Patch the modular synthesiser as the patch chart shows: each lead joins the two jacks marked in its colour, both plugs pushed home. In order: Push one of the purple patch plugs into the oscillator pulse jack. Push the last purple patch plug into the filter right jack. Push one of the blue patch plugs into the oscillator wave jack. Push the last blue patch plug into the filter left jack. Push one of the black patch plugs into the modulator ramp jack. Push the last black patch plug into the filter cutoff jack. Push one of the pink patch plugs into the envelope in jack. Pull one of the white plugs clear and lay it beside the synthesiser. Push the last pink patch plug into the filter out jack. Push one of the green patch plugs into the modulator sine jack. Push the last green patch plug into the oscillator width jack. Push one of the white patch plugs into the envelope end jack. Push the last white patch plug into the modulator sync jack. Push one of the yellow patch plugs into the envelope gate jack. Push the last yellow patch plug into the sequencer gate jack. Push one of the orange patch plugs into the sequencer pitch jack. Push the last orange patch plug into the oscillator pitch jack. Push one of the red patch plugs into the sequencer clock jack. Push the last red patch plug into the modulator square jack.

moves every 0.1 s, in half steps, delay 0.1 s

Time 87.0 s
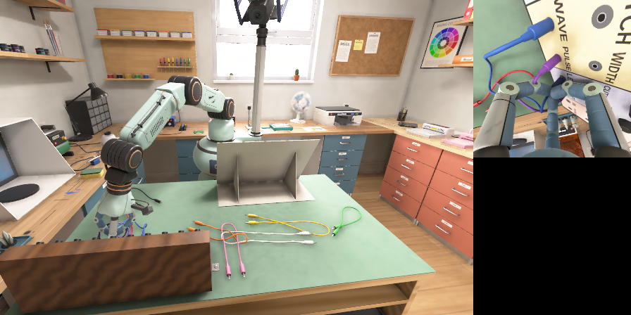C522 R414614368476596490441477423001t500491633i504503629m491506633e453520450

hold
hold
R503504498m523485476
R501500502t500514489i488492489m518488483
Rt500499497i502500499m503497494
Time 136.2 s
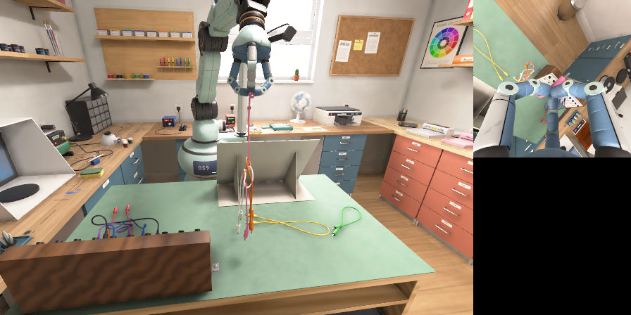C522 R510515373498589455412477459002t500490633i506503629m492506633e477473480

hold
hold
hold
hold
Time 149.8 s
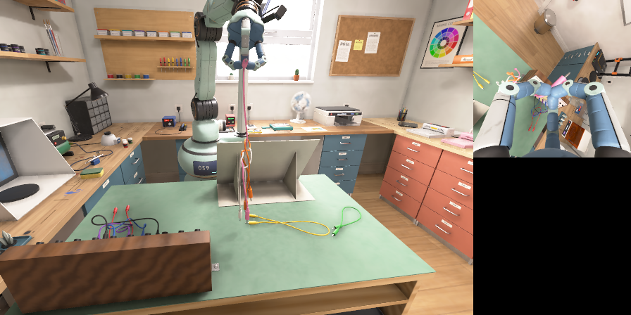C522 R505501381496574432413464466001t500491633i506503629m492506633e470461500

R442540553521490512500
R439542552525486515500
R433544554527486515500
R428548555529486514500
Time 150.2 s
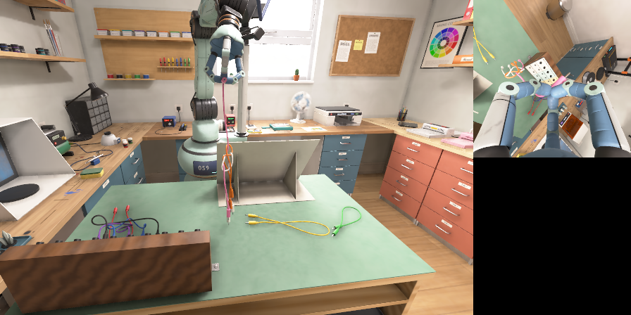C522 R491510393494583444419462454001t500491633i506503629m492506633e465458508

R424550552527486511500
R422550549526488509500
R420550546526490506500
R416552541528492505500
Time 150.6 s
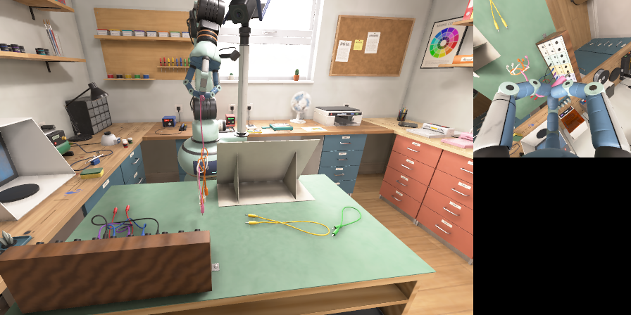C522 R475521405492591460428467439001t500491633i506503629m492506633e461457514

R413554536526494502500
R414554530526494499500
R413556529525496497500
R411556523523496494500
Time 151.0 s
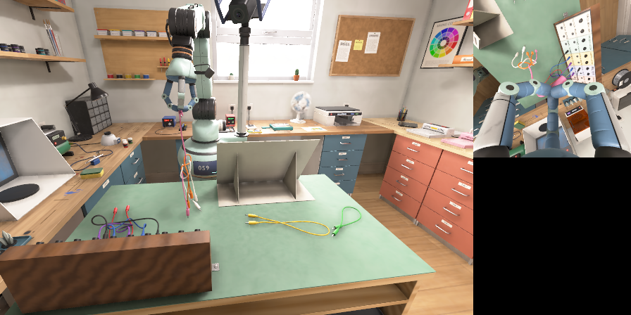C522 R456533413494597478431480430001t500491633i506503629m492506633e460457513

R409558517520496491500
R409558510519500489500
R413560502517508493500
R415562493515516497500
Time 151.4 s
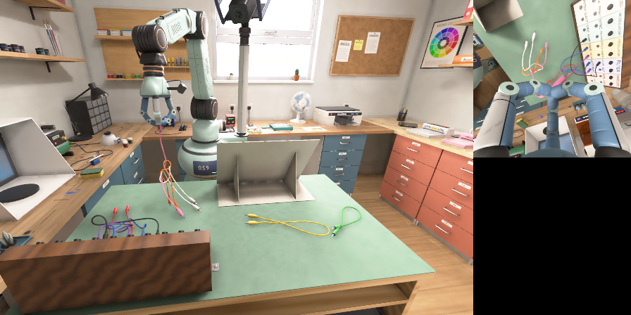C522 R437546417501600493431496428001t500491633i506503629m492506633e455459504

R420564483513518498500
R424562475512518499500
R429562469508514502500
R431564460504510502500
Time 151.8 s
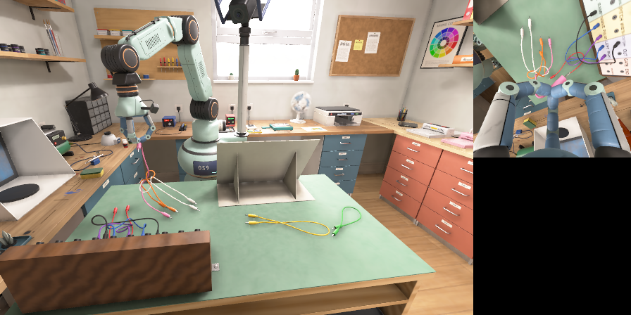C522 R419560412503600502422504437001t500491633i506503629m492506633e447466489

R437564448
R447564437
R456562426497500502500
R461562420495500503500
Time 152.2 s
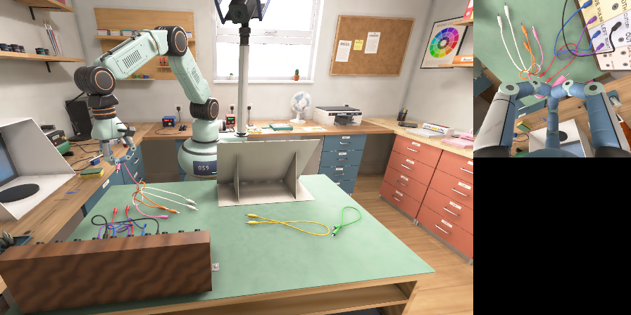C522 R406574401503600504420505440001t500491633i506503629m492506633e437478474

R465562417492500503500
R467564418491498504500
R468568422491498504500
R471574427492500503500
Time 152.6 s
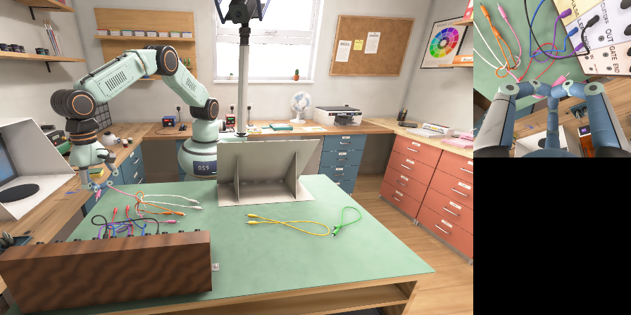C522 R399588383501600500421501439001t500491633i506503630m492506633e430495460

R477580438492500503500
R485582450
R494568467497498502500
R502548482498498501500
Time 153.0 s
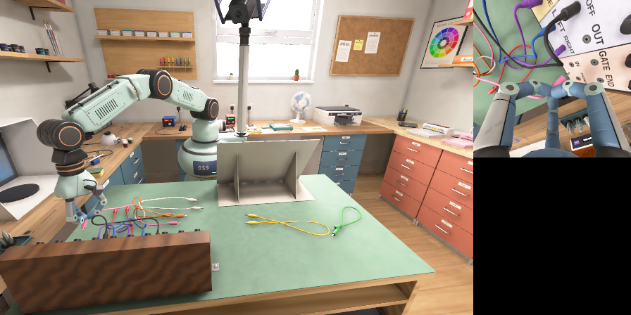C522 R394605371500600497421498439001t500491633i506503630m492506633e426515450

R503524491t500505497m506495495
Rt500504497i499500500m505495496
hold
hold
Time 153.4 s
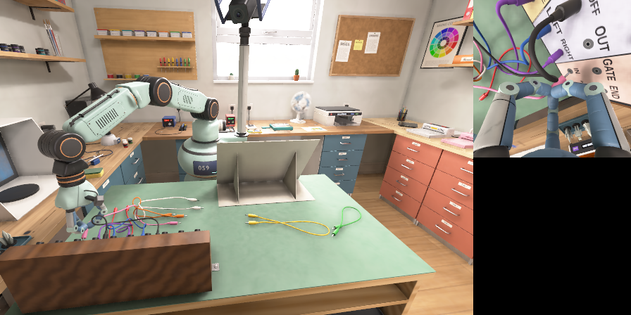C522 R394610370500600497421498439001t500491633i506503630m492506634e425521448

hold
hold
hold
hold
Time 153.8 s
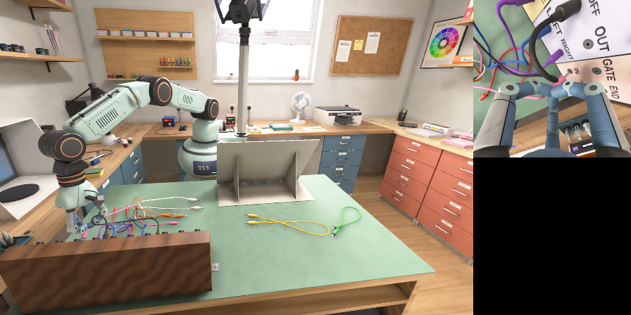C522 R394610370500600496421498439001t500491633i506503630m492506634e425520448

hold
hold
hold
hold
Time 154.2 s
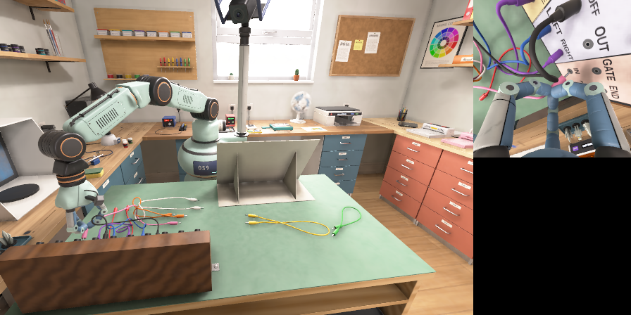C522 R394610370500600496421498439001t500491633i506503630m492506634e425520448

hold
hold
hold
hold
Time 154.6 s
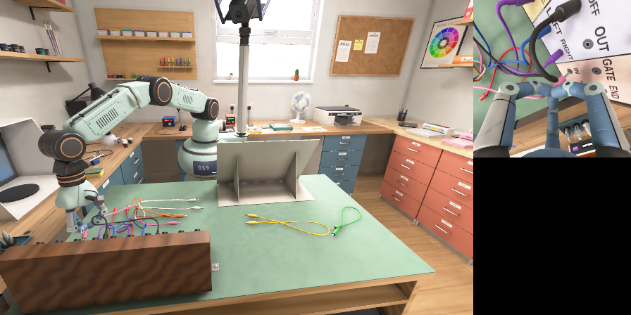C522 R394610370500600496421498439001t500491633i506503630m492506634e425520448

hold
hold
R497506499
R494514499
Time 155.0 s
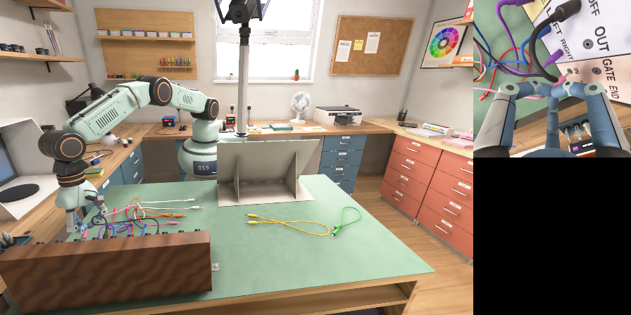C522 R394610370500600496421498439001t500491633i506503630m492506634e425520448

R495514496
R498510494
R501506494
hold
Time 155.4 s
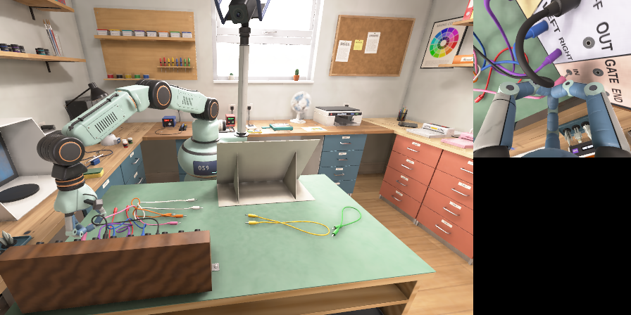C522 R393612369500600496421498439001t500491633i506503630m492506634e425523448

R500500500
hold
R498500501
R496506501t500505497i498499499m506495495
R494512502
R494512502
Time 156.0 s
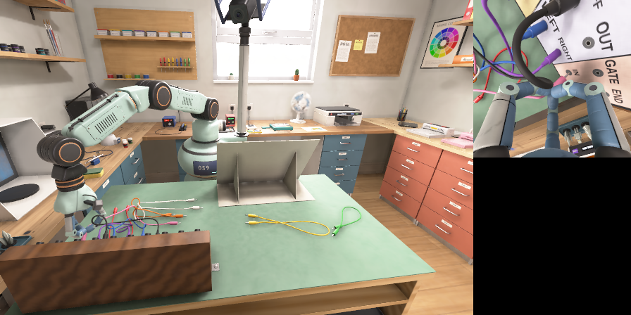C522 R393613369500600496421498439001t500491633i506503630m492506634e424524448

R494508502
R494506499
R496504498
R499504496m507494495
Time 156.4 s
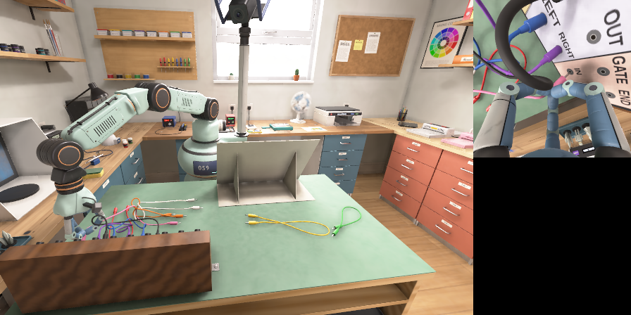C522 R392615369500600496421498439001t500491633i506503630m492506634e424526447

Rt500506496i497498499m507494494
R506500491m508494493
R511494488i496498498m509493493
R511494485
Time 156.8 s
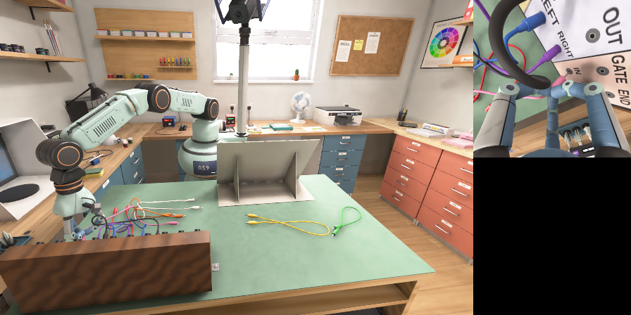C522 R392615369500600496421498439001t500491633i505503630m492506634e424527447

R511494485
R507502485
R505508487
hold
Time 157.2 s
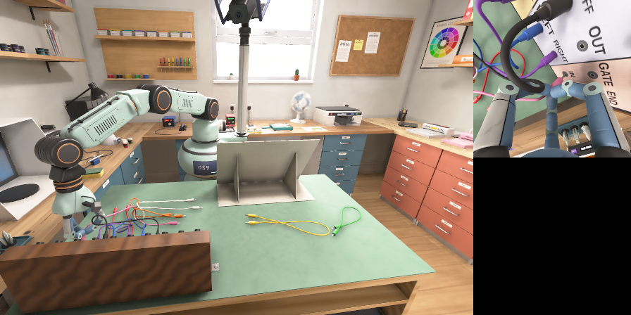C522 R393612367500600496421498439002t500490634i505503630m491505634e424528446

R503512491
hold
R503512491
R503510491
R502506496
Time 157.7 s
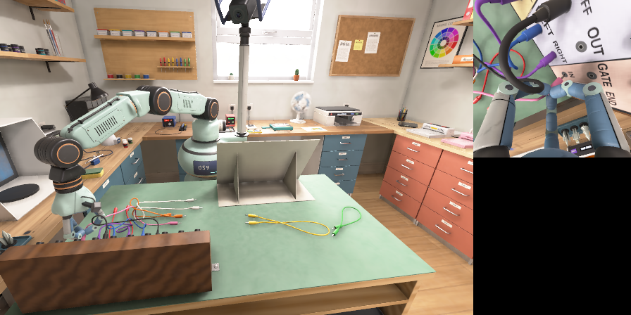C522 R393612367500600496421498439002t500489633i505503630m491504633e425529446

R502500503
R500496510
R497488514t500506496i499499499m507496495
R498490511t500504497i501500500m505496496
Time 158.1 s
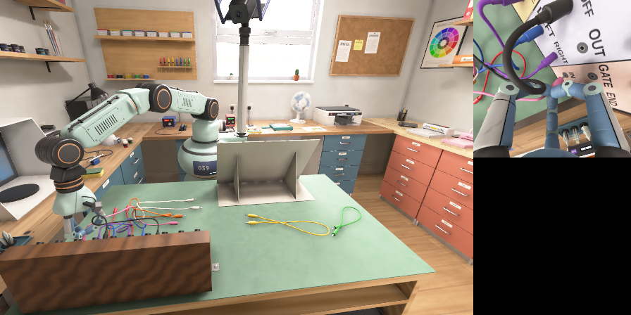C522 R394612367500600496421498439001t500491633i505503630m492505634e425525447

Rt500505497i499500500m506496496
Ri499499499m507495495
Ri498499499
hold
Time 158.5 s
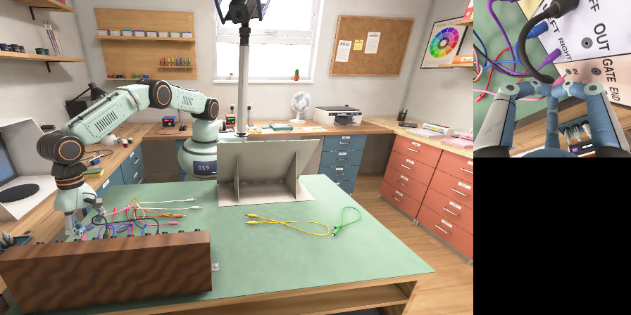C522 R393611369500600496421498439001t500491634i506504630m492506634e425523448

R502500499
R504498495
R506498491
R504498492
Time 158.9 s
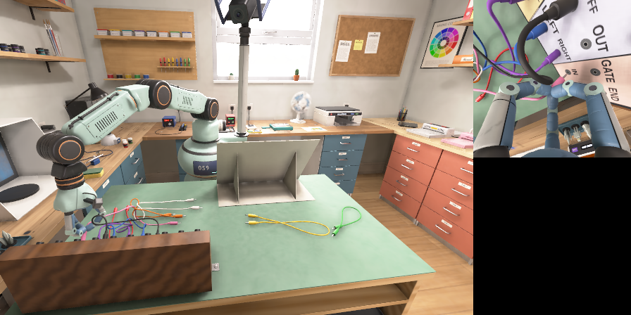C522 R394611368500600496421498439001t500491634i506504630m492506634e425523448

R502500496
hold
hold
R496508501
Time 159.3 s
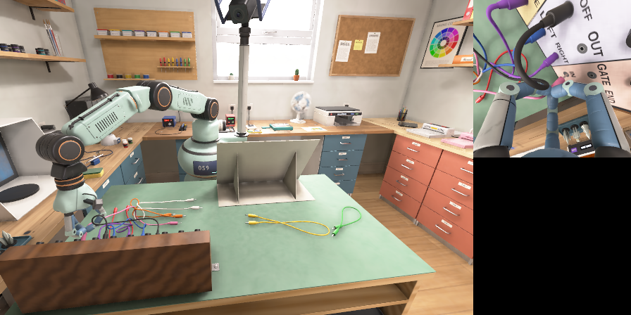C522 R394611367500600496421498439001t500491634i506504630m492506634e425524447

R491514504
R491514504
R494508502
R497506499
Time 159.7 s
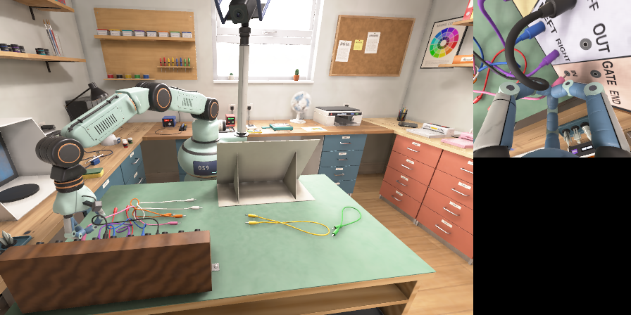C522 R393613368500600496421498439001t500491634i506504630m492506634e424525447

R499504498
R503502491t500506496i498498499
R507500485i497498498m508494494
R507504485t500507495i496498497m509494493
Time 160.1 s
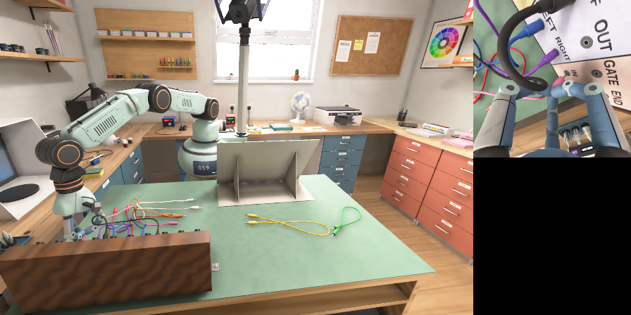C522 R393613367500600496421498439001t500491634i506504630m492506634e424527447

R504506488
hold
hold
hold
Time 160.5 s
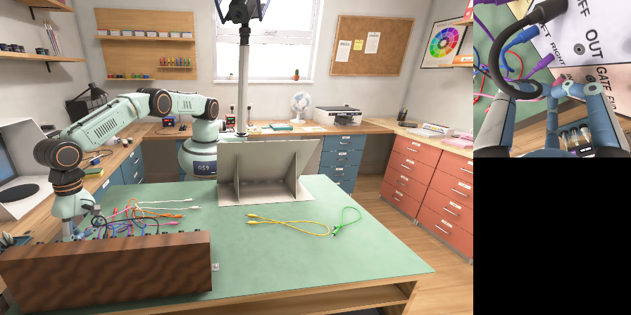C522 R393614366500600496421498439001t500491633i505503630m492506634e424530446

hold
R501506494t500509494i494496496m512492491
R502508492t500514489i487492489m519488483
R502510489t500520484i481489481m525485474
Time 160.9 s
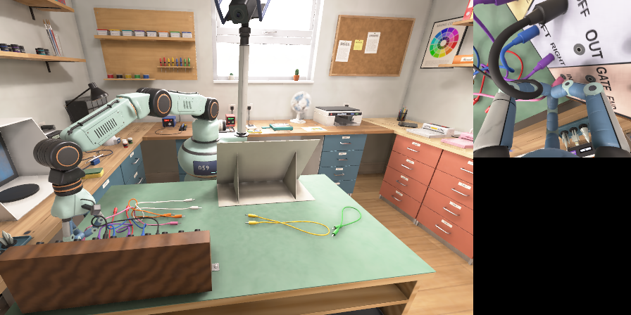C522 R393614365500600496421498439001t500491633i505503630m492506634e424531446

R504514488t500520483m525485473
R502514489
hold
hold
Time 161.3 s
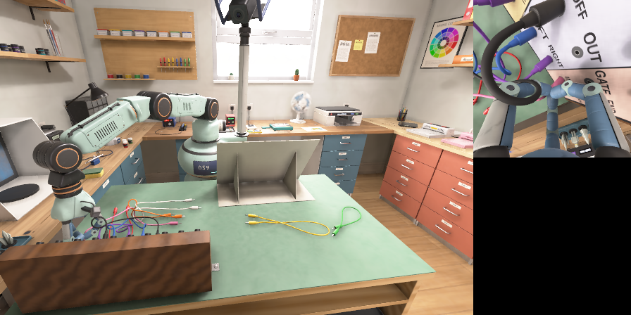C522 R394615365500600497421498439000t500491633i504503630m492506634e424533445

R501504497
R501502502t500515487i486492487m520487480
R499500503t500501495i500500497m505496492
Rt500490500i511506502m493503498
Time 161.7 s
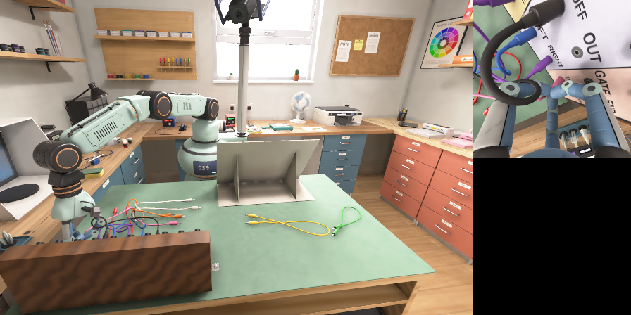C522 R394615365500600496421498439000t500491633i504503630m492506634e425532446

R500500500t500488501i513507503m490504499
Rt500488502m489505501
Rt500492500m494503501
Rm499501500
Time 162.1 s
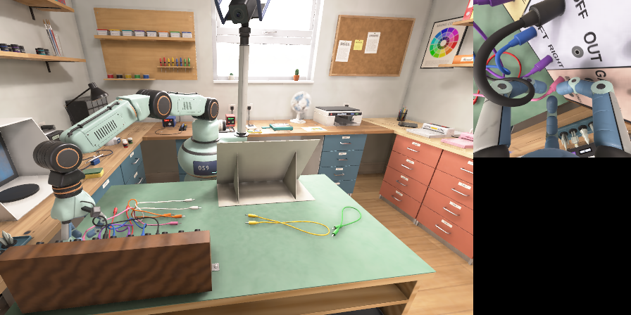C522 R394615365500600496421498439020t500481633i514508631m484509632e424532446

Rm501500500
Ri503502502
Ri504503502
Rt500499501
Rt500500501
Ri505503502
R502496499t500500501
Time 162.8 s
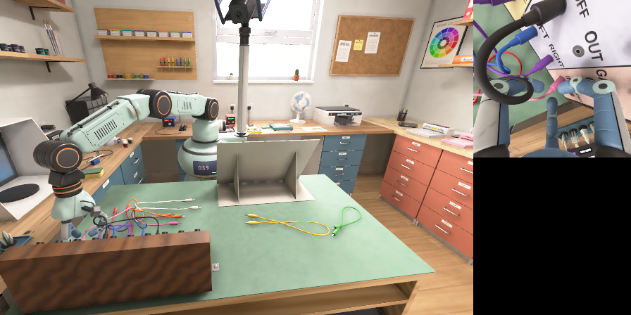C522 R394615365500600496421498439024t500478632i516509632m483510632e424531446

R502478499t500500501
R502454499497496499500t500500501
R501428509492482496500t500501501i500500501
R504412524487464492500t500501500i498499499
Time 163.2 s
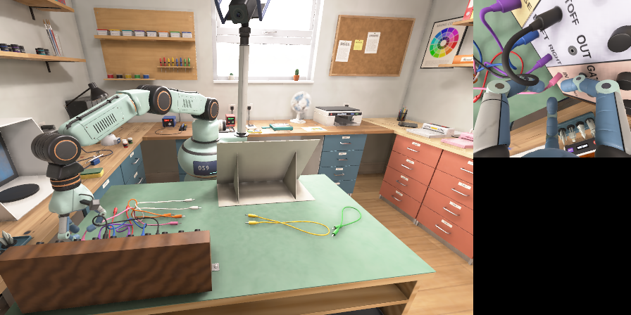C522 R394608365501600494423497436027t500479633i520512634m483510632e425528446

R521418544485444486500
R541438562485430481500t500501499
R556460573482426481500t500505497i494496496m505497497
R566478578479426483500t500502500i497498500m502499501
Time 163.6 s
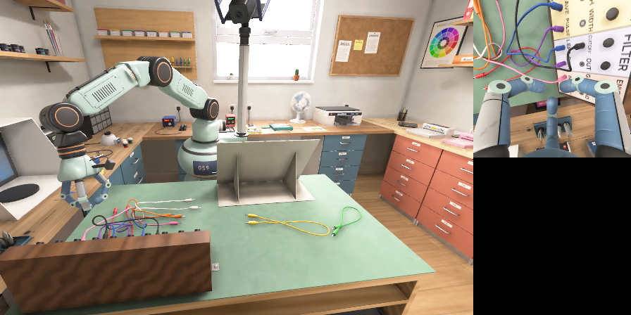C522 R400592375516598486457494410025t500480633i518511633m483510632e425504456

R569494579475430485500t500505497i493496496m507496496
R572506579474432487500t500499501i501501501m499500501
R572518576472434491500t500499501i501501501m498501501
R571526575471436493500
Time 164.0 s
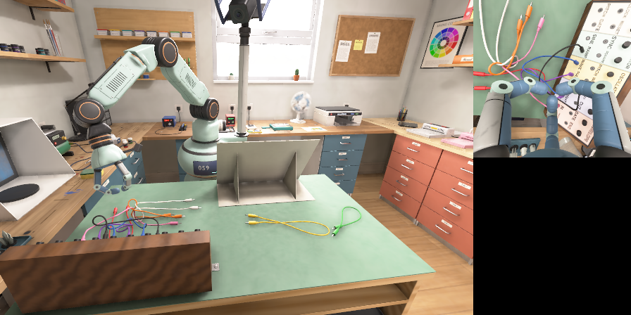C522 R416591392534592481506477403016t500483631i514508631m487507631e429487467

R573534574472442495500
R572536569478452496500i501500501
R573540566493468493500
R572546562510482490500
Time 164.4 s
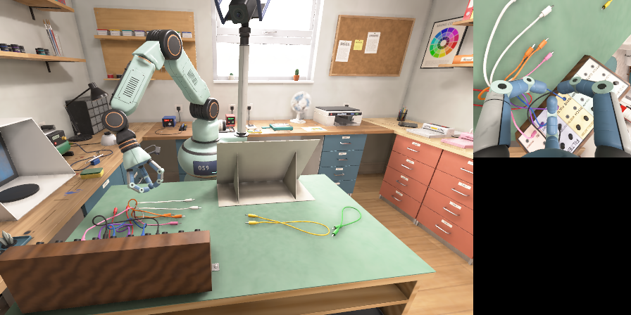C522 R432598408545587479541459418020t500482633i515509632m485509632e432481472

R572552557519488489500
R569558554520488491500
R564564546520490491500
R554568533519490492500
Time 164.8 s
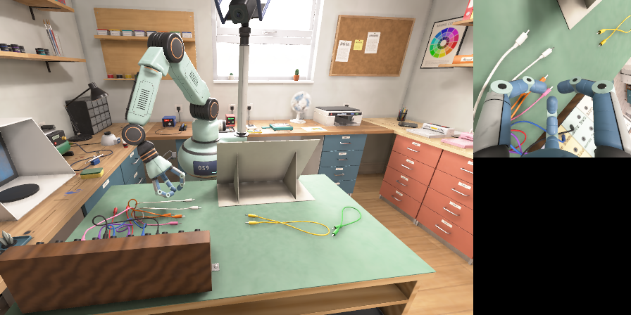C522 R448610421552585494546467418020t500482633i516509633m484509632e435484468

R537560518513492494500
R522544507508496497500
R508522502504498499500
hold
